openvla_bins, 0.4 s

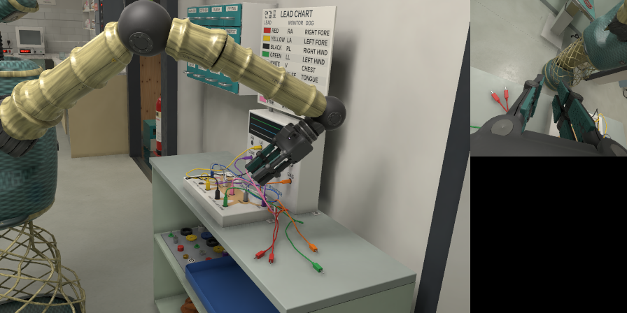R 61 41 1100, -75 65 14, -38 -60 71, 27. Base. Camera 1328, 4 -96 -29

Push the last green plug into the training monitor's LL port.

141 149 110 115 70 90 61 128 128 128
